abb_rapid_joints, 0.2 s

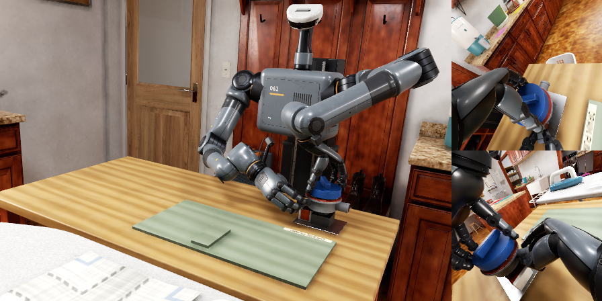R joints 31 13 -42 83 -106 43 -157, 459 218 71, -42 75 -50, 88 48 -1, 14, tips 17 32 123, 25 61 125, 6 64 125, -13 56 121. L joints 101 73 -113 102 -69 100 5, 416 271 113, 0 -1 -100, 84 -55 1, 86, tips 18 7 124, 28 -95 125, 6 -97 125, -17 -91 121. Torso joints 647. Base. Camera 1419 617 455, -80 -55 -24, -58 81 6
T_ROB_R: MoveAbsJ [30.9,13.3,-41.6,83.4,-106.2,42.6,-157.2], vmax, fine, tool0;
T_ROB_R: g_MoveTo 13.9;
T_ROB_R: Set_thumb [16.6,32.3,122.8];
T_ROB_R: Set_index [24.8,61.1,124.8];
T_ROB_R: Set_middle [5.6,64.4,124.7];
T_ROB_R: Set_ring [-13.4,56.4,121.3];
T_ROB_L: MoveAbsJ [101.0,73.3,-113.0,101.9,-69.3,100.1,5.3], vmax, fine, tool0;
T_ROB_L: g_MoveTo 86.1;
T_ROB_L: Set_thumb [17.6,6.6,123.9];
T_ROB_L: Set_index [28.0,-94.9,125.0];
T_ROB_L: Set_middle [5.6,-97.2,125.1];
T_ROB_L: Set_ring [-16.6,-91.3,121.1];
Set_torso [646.6];
Set_base [0.0,0.0,0.0];

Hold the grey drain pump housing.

T_ROB_R: MoveAbsJ [30.9,13.2,-41.6,83.4,-106.3,42.6,-157.1], vmax, fine, tool0;
T_ROB_R: g_MoveTo 0.3;
T_ROB_R: Set_thumb [19.6,52.5,115.7];
T_ROB_R: Set_index [23.8,46.3,119.5];
T_ROB_R: Set_middle [5.6,56.5,121.6];
T_ROB_R: Set_ring [-13.5,56.4,121.3];
T_ROB_L: MoveAbsJ [104.1,73.0,-113.4,109.5,-81.6,98.9,-10.7], vmax, fine, tool0;
T_ROB_L: g_MoveTo 71.1;
T_ROB_L: Set_thumb [16.8,-10.9,126.7];
T_ROB_L: Set_index [27.9,-82.5,126.1];
T_ROB_L: Set_middle [4.6,-90.8,124.8];
T_ROB_L: Set_ring [-16.9,-92.0,121.1];
